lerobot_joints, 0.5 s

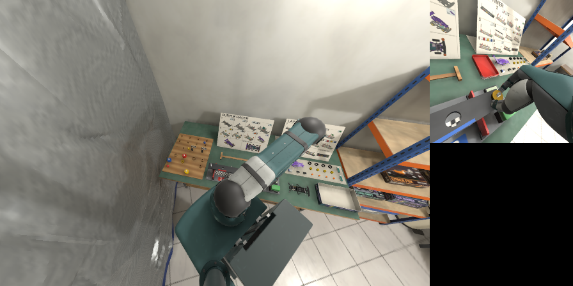R joints 94 69 123 -51 18, 53 -420 128, 18 -8 -98, -32 -95 1, 11, tips 16 29 124, 15 66 125, 6 45 64. Torso joints 910. Base. Camera -4 125 1053, 45 -38 -81, -65 -76 0
{"j1.pos": 94.3, "j2.pos": 68.7, "j3.pos": 123.3, "j4.pos": -51.3, "j5.pos": 18.1, "grip.pos": 12, "thumb_x.pos": 16.1, "thumb_y.pos": 28.8, "thumb_z.pos": 124.4, "index_x.pos": 14.8, "index_y.pos": 65.8, "index_z.pos": 125.4, "middle_x.pos": 6.4, "middle_y.pos": 44.7, "middle_z.pos": 64.4, "t1.pos": 910.0, "forward.pos": 0.0, "left.pos": 0.0, "turn_left.pos": 0.0}

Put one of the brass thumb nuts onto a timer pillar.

{"j1.pos": 94.6, "j2.pos": 68.8, "j3.pos": 123.5, "j4.pos": -51.6, "j5.pos": 17.9, "grip.pos": 19, "thumb_x.pos": 15.7, "thumb_y.pos": 24.0, "thumb_z.pos": 124.6, "index_x.pos": 14.9, "index_y.pos": 69.4, "index_z.pos": 125.6, "middle_x.pos": 6.5, "middle_y.pos": 42.6, "middle_z.pos": 70.7, "t1.pos": 910.0, "forward.pos": -0.1, "left.pos": 0.0, "turn_left.pos": 0.0}
